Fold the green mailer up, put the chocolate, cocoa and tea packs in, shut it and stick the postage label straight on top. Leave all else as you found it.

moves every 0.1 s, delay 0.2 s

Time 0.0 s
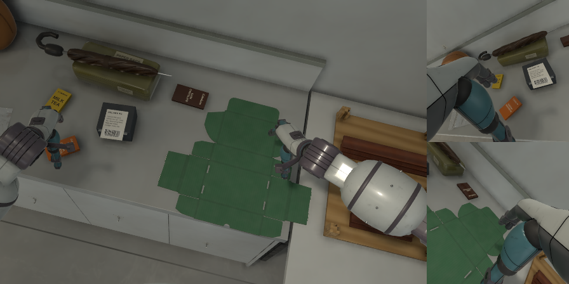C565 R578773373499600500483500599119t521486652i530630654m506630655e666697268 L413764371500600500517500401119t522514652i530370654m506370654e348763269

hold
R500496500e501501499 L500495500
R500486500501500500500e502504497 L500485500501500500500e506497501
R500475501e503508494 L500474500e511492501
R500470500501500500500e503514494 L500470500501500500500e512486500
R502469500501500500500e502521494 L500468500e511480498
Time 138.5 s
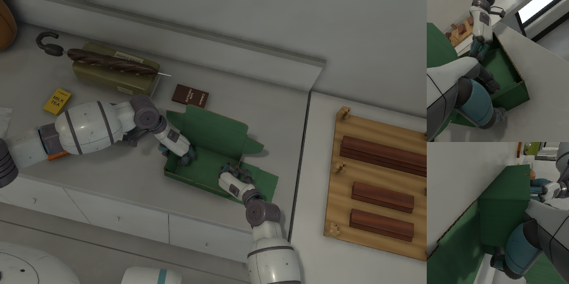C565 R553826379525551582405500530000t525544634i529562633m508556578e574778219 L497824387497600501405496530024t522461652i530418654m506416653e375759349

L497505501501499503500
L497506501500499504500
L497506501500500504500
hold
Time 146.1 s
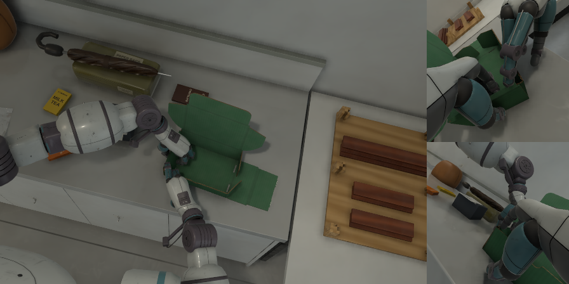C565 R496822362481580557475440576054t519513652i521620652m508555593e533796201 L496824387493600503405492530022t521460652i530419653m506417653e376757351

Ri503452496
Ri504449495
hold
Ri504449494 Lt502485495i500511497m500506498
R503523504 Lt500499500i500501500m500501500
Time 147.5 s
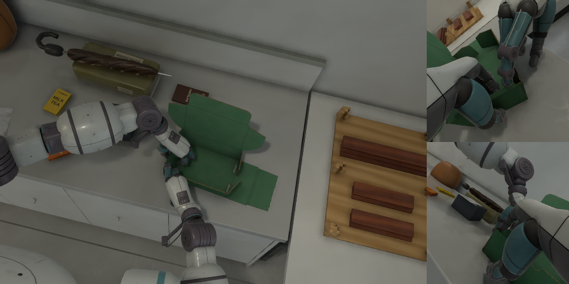C565 R495821362482579558475439575052t519513652i519615651m508555593e531797201 L496825387492600503405491530027t521462652i529415654m506414654e376757351

R502519503 Lt501495499
R501507503 Lt501496499i500505499
R499495504 Lt500497499i500503499m500502500
R498486502 Lt500498499m500501500
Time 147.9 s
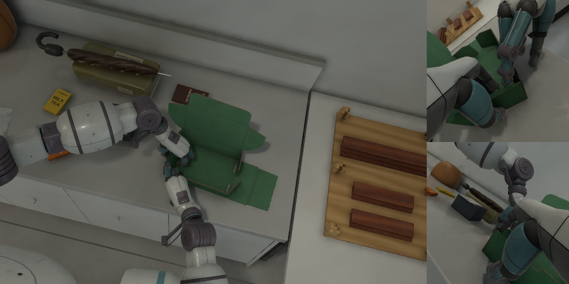C565 R495820363482580557475440576051t519513652i519613652m508555593e529797202 L496825387492600503405491530025t522460652i529416654m506414654e376757351

R504480495492501499500
R516471487495501501500i500499500 Lt499496499
R527470482496501505500i497519505e519490490 Lt499493499i500504500m500501500
R531479482494502512500i496529506 Lm500502500
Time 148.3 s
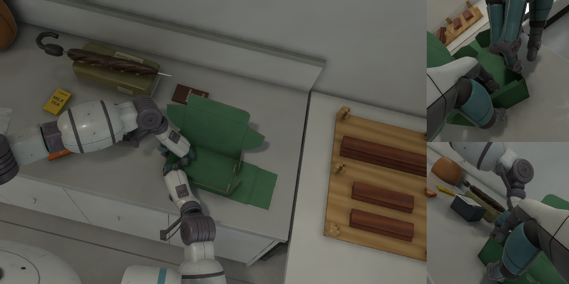C565 R496812362483584551475446580029t520513652i525570647m508554593e526799203 L496825388492600503405491530027t522462652i530416654m506415654e376757351

R531487487493503516500t502500500i498523503 Li500505499
R533492491492503517500 Lt500495499i500504499
R534497492492503517500i500506500 Lt500497500i500503500
R536501493493503518500e523488494 Lt500498500i500502500m500501500
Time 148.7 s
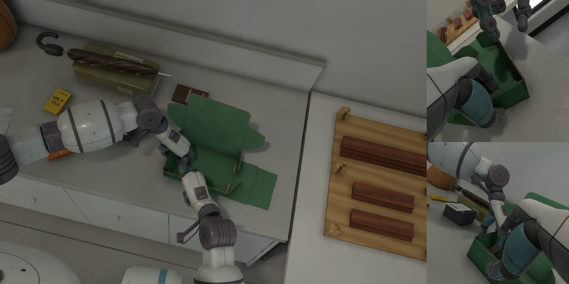C565 R509803356470584545487449585044t520513652i522600653m508555593e538794200 L496825388492600503405491530025t521461653i530416654m506415654e376757351

R536502493493503518500e520489495 Lt500499500i500501500
R536502493493504517500 Lt500499499
R536502494493504517500 Lt500500499i501500500m501500500
R535503494493503517500
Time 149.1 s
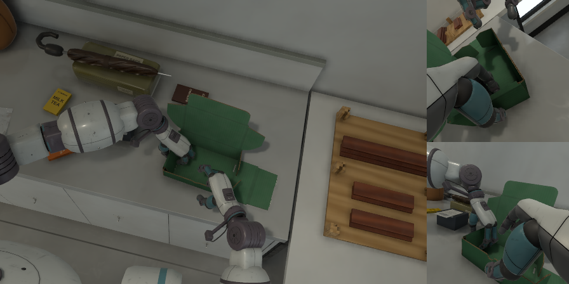C565 R524802353451578538503458591046t521513652i522603653m508555593e547789198 L496825388492600503405491530027t521462653i530416655m506415654e376757351

R536503494493503517500
R536504495493504517500
R536505497493504517500 Li499500500m499500500
R535507501493503517500 Lt500498500i499501500
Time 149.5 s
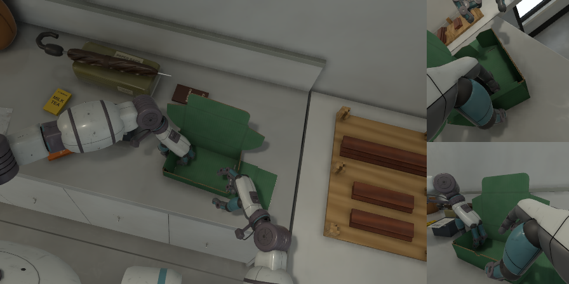C565 R539802351434567534518470594046t521513652i522603653m508555593e553785198 L496825388492600503405491530028t521464653i530416655m507415654e376757351

R534511507493503517500 Lt500497500
R531514513493503517500
R528517517493504517500 Lt501498500
R525520521494504515500
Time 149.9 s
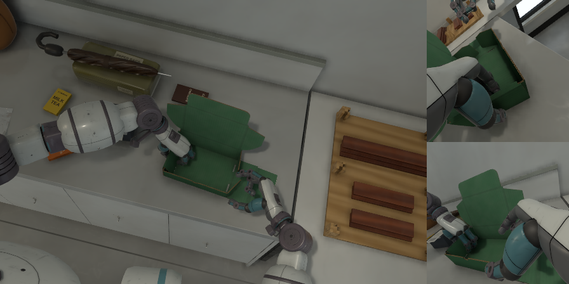C565 R553804353420552531528486595046t521513652i522603653m508555593e557786205 L496825388492600503405491530028t521463653i530416655m506414654e376757351

R518526524495503511500 Lt500499500
R509534527 Li500500499
R501533523499501501500
R498519512 Lt501500500
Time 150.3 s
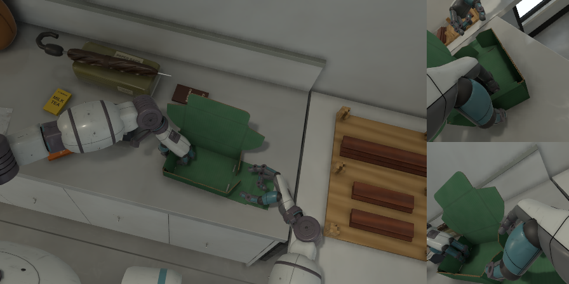C565 R561813362412537531533500594046t521513652i522603653m508555593e558790218 L496825388491600503405491530028t521463653i530416655m506414654e376757351

Li500500501
Lt500499500
Lt500498499
Lt500499500
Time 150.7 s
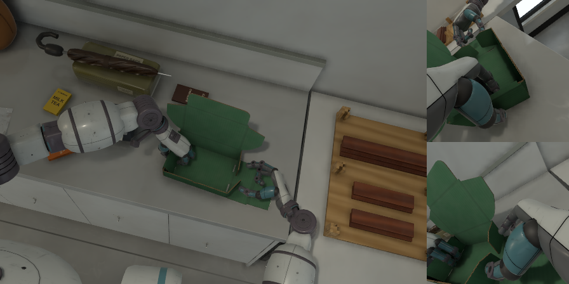C565 R561820367413537531533500594046t521513652i522603653m508555593e557792222 L496825388492600503405491530029t521464653i530415655m506414654e376757351

hold
Rt499494501i500508499m500501505
Rt498479500i502526494m499512524
Rt498461492i505541487m497552546
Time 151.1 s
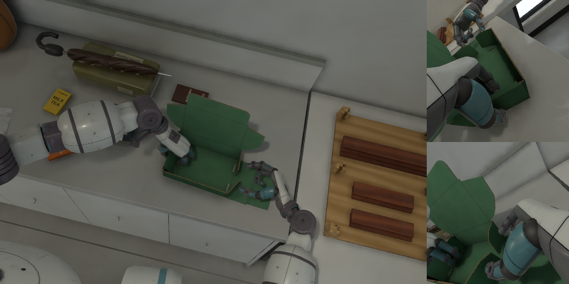C565 R561820367413538531534500594046t521513652i522604653m508555593e557792222 L496825388492600503405491530029t521464653i530415655m506414654e376757351

Rt499456483i507540484m498583538
Rt500467483i504531483m501584515
Rt499481485i503517489m499552496
Rt502492492i502508494m499525493
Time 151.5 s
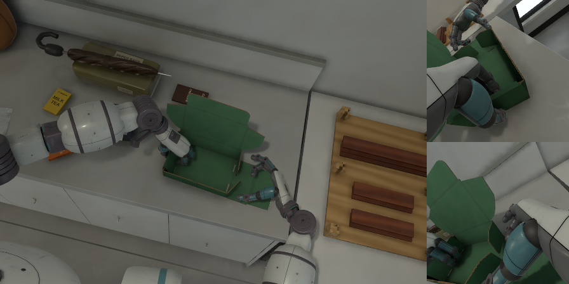C565 R561820367413538531534500594119t520469643i527648639m506618642e557792222 L496825388492600503405491530029t521464653i530415655m506414654e376757351

Rt502496495m499513494
Rt502498497
hold
R499501500
